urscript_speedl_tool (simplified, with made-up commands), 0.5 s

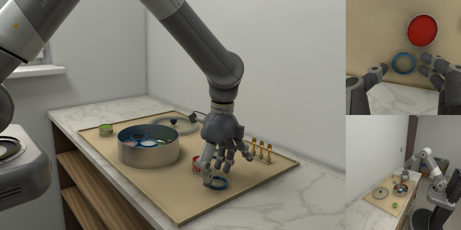R 130 394 681, 1 100 0, 69 -1 73, 67, tips 0 -46 176, 30 44 178, 0 45 179, -30 122 159. Base. Camera 1300, 0 32 95, 100 -1 0

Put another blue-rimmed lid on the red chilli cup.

speedl(in_tool([0.001, 0.000, 0.034, 0.00, 0.00, 0.00]), a=5)
rq_move(179)
set_thumb([0.000, 0.013, 0.000])
set_index([0.000, -0.014, 0.000])
set_middle([0.000, -0.017, 0.000])
set_ring([0.000, 0.000, 0.000])
set_base([0.000, 0.000, 0.000])
